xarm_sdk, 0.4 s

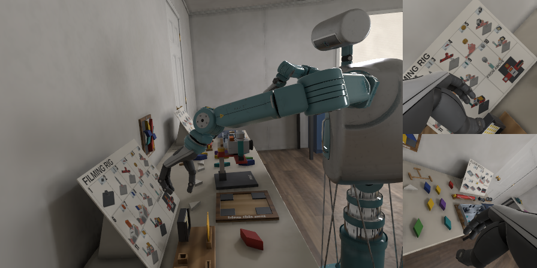R 408 -278 286, 0 0 -100, 82 -57 0, 31, tips 15 24 124, 24 69 126, 7 70 125. L 552 531 153, 0 0 -100, -97 -23 0, 40, tips 15 -19 124, 24 -74 125, 6 -74 125. Base. Camera 193 1166 454, 39 -90 -19, -92 -38 -8
right.set_servo_cartesian([407.5, -278.1, 285.8, 179.9, -0.3, 55.3])
right.set_gripper_position(274)
right.move_thumb(15.1, 23.8, 124.1)
right.move_index(23.8, 69.3, 125.7)
right.move_middle(6.6, 70.1, 125.4)
left.set_servo_cartesian([551.8, 530.8, 152.7, -180.0, 0.1, -76.8])
left.set_gripper_position(354)
left.move_thumb(15.2, -19.3, 124.0)
left.move_index(23.9, -74.2, 125.3)
left.move_middle(6.1, -74.4, 125.1)
base.move(0.0, 0.0, 0.0)

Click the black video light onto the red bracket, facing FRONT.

right.set_servo_cartesian([407.8, -278.1, 285.7, 179.9, -0.3, 55.3])
right.set_gripper_position(277)
right.move_thumb(14.4, 23.8, 124.1)
right.move_index(23.8, 69.3, 125.6)
right.move_middle(6.6, 70.2, 125.4)
left.set_servo_cartesian([535.0, 563.4, 120.5, -180.3, 0.3, -70.5])
left.set_gripper_position(358)
left.move_thumb(15.3, -19.1, 124.0)
left.move_index(24.4, -74.6, 125.3)
left.move_middle(6.1, -74.7, 125.8)
base.move(0.3, 0.0, 0.0)
